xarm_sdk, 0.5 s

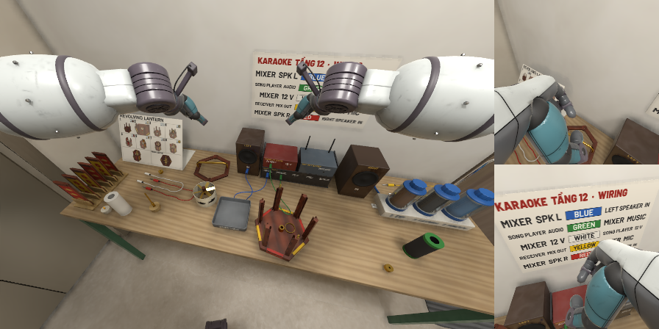R 674 -172 434, 37 43 -82, 77 -64 0, 15, tips 24 33 133, 26 83 135, 9 54 93. L 676 173 430, 36 -43 -83, -76 -65 0, 15, tips 24 -33 133, 26 -83 135, 9 -55 93. Base. Head 0 45. Camera 121 0 743, 71 0 -71, 0 -100 0
right.set_servo_cartesian([673.7, -171.8, 433.6, 179.9, -34.7, 50.0])
right.set_gripper_position(104)
right.move_thumb(24.0, 33.4, 133.3)
right.move_index(25.7, 82.8, 135.4)
right.move_middle(8.6, 54.0, 92.9)
left.set_servo_cartesian([676.3, 173.4, 430.1, 179.7, -34.1, -49.6])
left.set_gripper_position(106)
left.move_thumb(24.0, -33.5, 133.0)
left.move_index(25.8, -83.0, 134.9)
left.move_middle(8.9, -54.5, 92.6)
base.move(0.0, 0.0, 0.0)
head.move(-0.1, 44.9)

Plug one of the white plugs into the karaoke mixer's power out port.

right.set_servo_cartesian([673.3, -171.9, 433.8, 179.9, -34.7, 50.0])
right.set_gripper_position(103)
right.move_thumb(23.9, 33.6, 133.3)
right.move_index(25.3, 82.9, 135.3)
right.move_middle(8.6, 54.0, 93.0)
left.set_servo_cartesian([675.9, 173.4, 430.2, 179.7, -34.1, -49.6])
left.set_gripper_position(108)
left.move_thumb(23.8, -33.6, 132.7)
left.move_index(25.5, -83.6, 135.1)
left.move_middle(8.9, -54.6, 92.7)
base.move(37.3, 86.5, 7.3)
